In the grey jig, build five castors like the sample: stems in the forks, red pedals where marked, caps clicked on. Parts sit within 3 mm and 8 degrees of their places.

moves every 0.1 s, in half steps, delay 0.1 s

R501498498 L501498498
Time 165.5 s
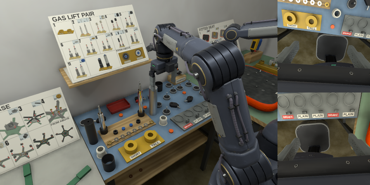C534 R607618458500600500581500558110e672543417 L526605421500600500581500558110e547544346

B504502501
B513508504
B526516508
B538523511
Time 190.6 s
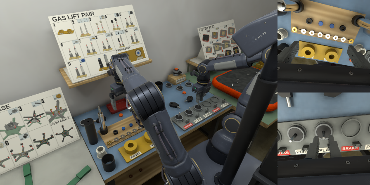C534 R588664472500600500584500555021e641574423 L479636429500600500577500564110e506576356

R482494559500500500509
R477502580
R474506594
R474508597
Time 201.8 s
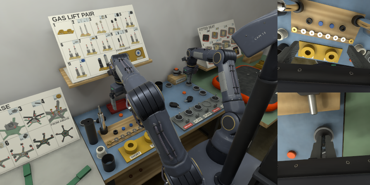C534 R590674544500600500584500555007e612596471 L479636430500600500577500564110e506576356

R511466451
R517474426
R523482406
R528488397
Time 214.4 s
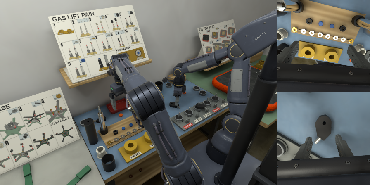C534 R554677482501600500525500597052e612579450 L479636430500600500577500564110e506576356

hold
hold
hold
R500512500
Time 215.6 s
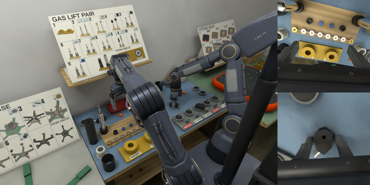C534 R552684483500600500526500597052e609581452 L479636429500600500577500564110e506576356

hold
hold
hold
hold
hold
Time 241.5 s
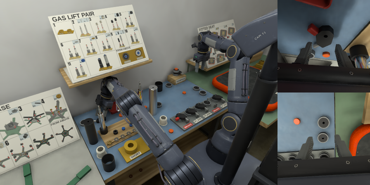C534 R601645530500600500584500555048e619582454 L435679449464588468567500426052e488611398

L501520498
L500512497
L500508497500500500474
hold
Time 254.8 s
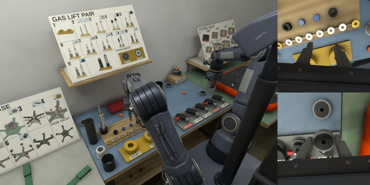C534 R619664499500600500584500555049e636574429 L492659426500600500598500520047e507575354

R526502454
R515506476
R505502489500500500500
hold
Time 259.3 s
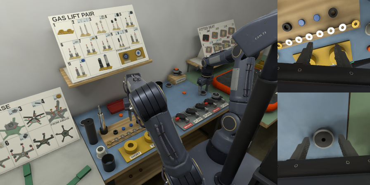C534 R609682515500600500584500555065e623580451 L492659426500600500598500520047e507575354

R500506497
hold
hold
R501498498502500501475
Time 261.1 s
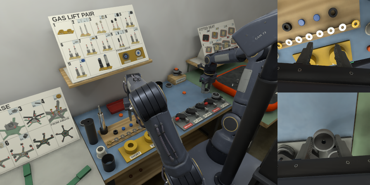C534 R607667496500600501584500555049e636573429 L492659426500600500598500520047e507575354

R493486424
R496502448
R497506470
hold
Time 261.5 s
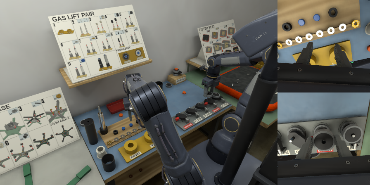C534 R605665482500600500584500555049e642574420 L492659426500600500598500520047e507575354

hold
R501498498
hold
R501504498
R501512498
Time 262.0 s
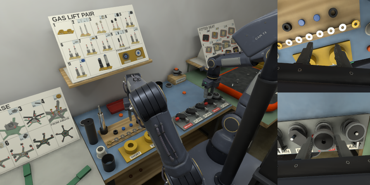C534 R605665481500600500584500555049e642574421 L492659426500600500598500520047e507575354

R501514498
R501512498
R501510498
R501510498
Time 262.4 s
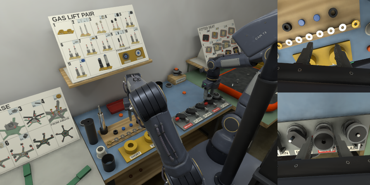C534 R605668482500600500584500555049e641574422 L492659426500600500598500520047e507575354

R501508498
hold
hold
hold
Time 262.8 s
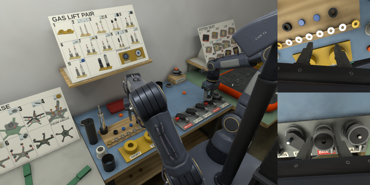C534 R605669482500600500584500555049e641574422 L492659426500600500598500520047e507575354

R501508498
R501518498
R501518498
R500510497500500500512
hold
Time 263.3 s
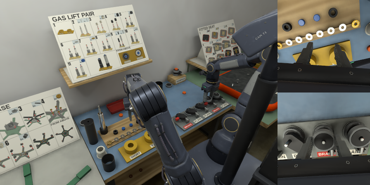C534 R605673482500600500584500555049e639573424 L492659426500600500598500520047e507575354

R501500498
hold
R501496498
R500478497
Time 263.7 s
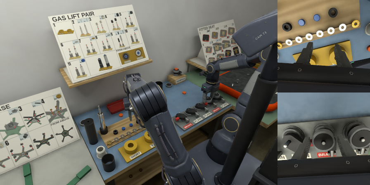C534 R605673481500600500584500555061e639573424 L492659426500600500598500520047e507575354

R498458499
R495454504502502501500
R490462510500506500500
R473480530500514500500
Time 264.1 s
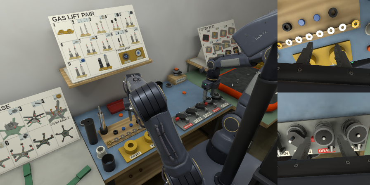C534 R604665482500600500584500554061e641574421 L492659426500600500598500520047e507575354

R455500549500524500504
R440510563500532500500
R431512571500536500500
R429514575502538501500
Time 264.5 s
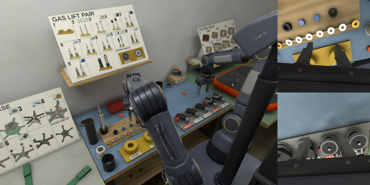C534 R594665494500600500593500537065e630574436 L492659426500600500598500520047e507575354

R429516575502538501500
R431516576503538500500
R429516577503538500500
R429516577502536501500
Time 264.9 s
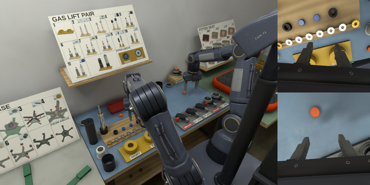C534 R579669510501600500600499510065e615580451 L492659426500600500598500520047e507575354

R428518579502536501500
R429518582502538501500
R431518581502538501500
R434520581502536501500
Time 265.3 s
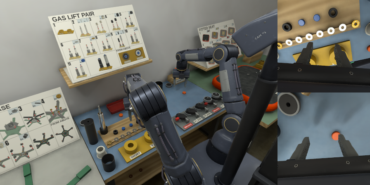C534 R564673527500600500598500482065e599591464 L492659426500600500598500520047e507575354

R439522577502532501500
R454518560502526501500
R468512544500518500500
R486504522
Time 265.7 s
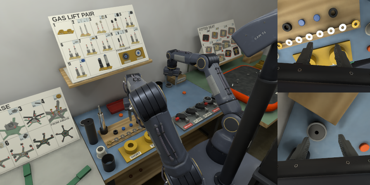C534 R553677542500600500592500461065e588607475 L492659426500600500598500520047e507575354

R496500505502502501500
R501496498
hold
R501500498
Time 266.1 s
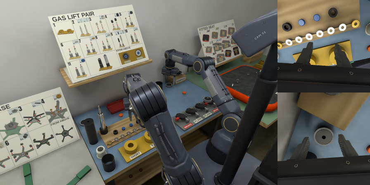C534 R552678544500600500591500459065e587608475 L492659426500600500598500520047e507575354

R501510498
R501520498
R501524498
R502520497
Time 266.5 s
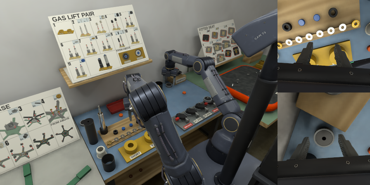C534 R552681544500600500591500459065e587609475 L492659426500600500598500520047e507575354

R502514497
R501508498
hold
hold
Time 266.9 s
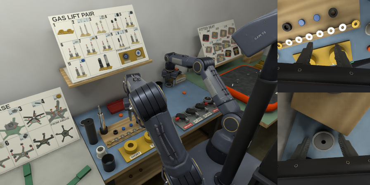C534 R552684544500600500591500459065e587609476 L492659426500600500598500520047e507575354

R501498498500500500475
hold
hold
hold
hold
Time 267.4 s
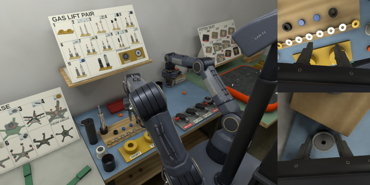C534 R552684544500600500591500459049e587609476 L492659426500600500598500520047e507575354

hold
R500494497
R501480496
R501466488
R506458465
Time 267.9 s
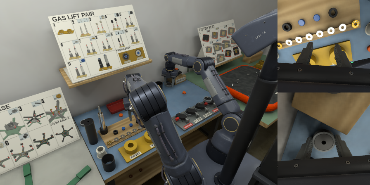C534 R552680543500600500591500459049e588607475 L492659426500600500598500520047e507575354

R511458437501502498500
R526462416
R540468403
R551472401500500500500
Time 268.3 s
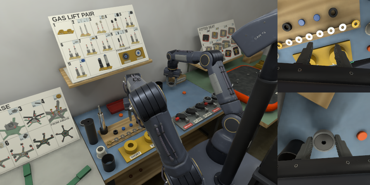C534 R557673527501600501591500459049e595591463 L492659426500600500598500520047e507575354

R555476404
R555478404
R554478401
R556476402
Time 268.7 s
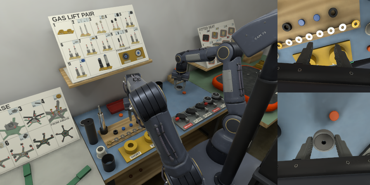C534 R568668507500600502591500459049e610578448 L492659426500600500598500520047e507575354

R555478404
R555480404
R556484402497498500500
R553488405
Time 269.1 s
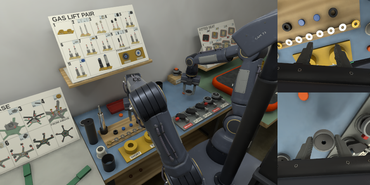C534 R579665487500600501591501459049e628573434 L492659426500600500598500520047e507575354

R550494410
R542500429
R528504451
R513502475
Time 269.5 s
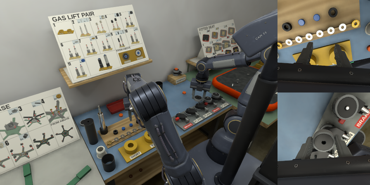C534 R588665471500600501591501459049e642574424 L492659426500600500598500520047e507575354

hold
hold
hold
R502504501
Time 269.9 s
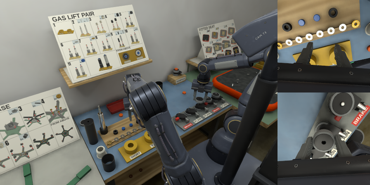C534 R588665470500600500591500459049e643574424 L492659426500600500598500520047e507575354

R502510501
R500512500
R501512498
R501512498
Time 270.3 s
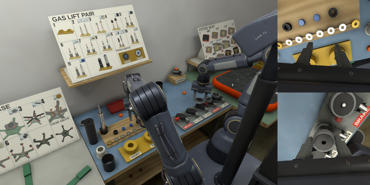C534 R588667471500600500591500459049e641574425 L492659426500600500598500520047e507575354

R501512498
hold
hold
hold
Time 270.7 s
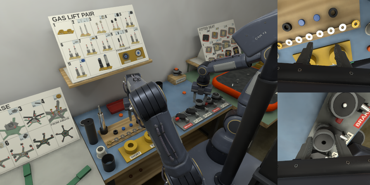C534 R588669471500600500591500459049e641574425 L492659426500600500598500520047e507575354

R501510498
R501518498
R501518498
R501512498500500500512
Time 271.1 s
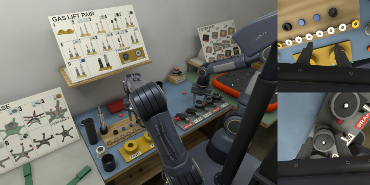C534 R588672471500600500591500459049e640574426 L492659426500600500598500520047e507575354

hold
hold
hold
R498494499
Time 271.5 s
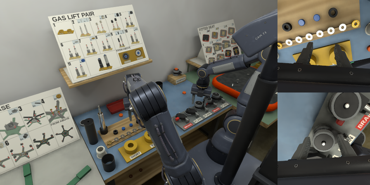C534 R588673471500600500591500459061e639574426 L492659426500600500598500520047e507575354

R498476499
R498458499
R494452501500504500500
R483460507500508500500
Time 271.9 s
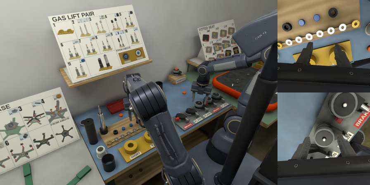C534 R588666471500600500591500458061e641574425 L492659426500600500598500520047e507575354

R459482520500518500500
R436500530497528500504
R423510538497534500500
R416514541499538502500
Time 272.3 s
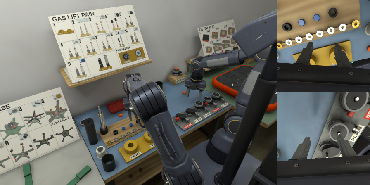C534 R575665477500600499582499442061e630573432 L492659426500600500598500520047e507575354

R413518538500538503500
R413520538500538503500
R410520539500538503500e405516535
R409522538500540503500
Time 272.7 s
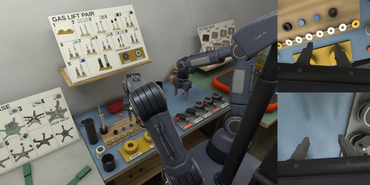C534 R557669486499600498562499422065e610575442 L492659426500600500598500520047e507575354

R406522531502538501500
R403524521500536500500
R406526497501530498500
R416524474503522500500
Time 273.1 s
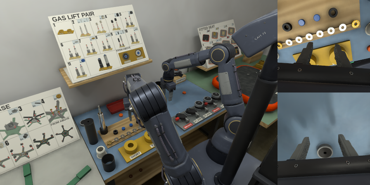C534 R536675491499600498540499408065e591581446 L492659426500600500598500520047e507575354

R436518462503512500500
R463512466503504500500
R482506477
R497500490500500500500
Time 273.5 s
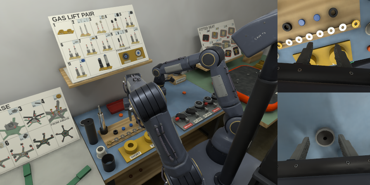C534 R526678484500600500534500406065e583583444 L492659426500600500598500520047e507575354

R501498498
hold
R501500498
R503510500
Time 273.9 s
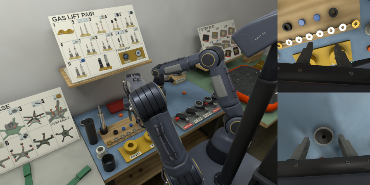C534 R526678484500600500534500406065e583583444 L492659426500600500598500520047e507575354

R503522500
R503526500
R503520500
R501514498
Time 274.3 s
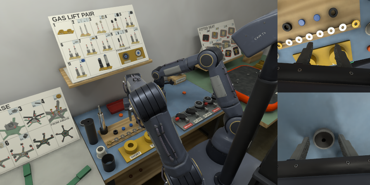C534 R527682484500600500534500406065e582584445 L492659426500600500598500520047e507575354

R500508500
hold
hold
R501498498500500500475
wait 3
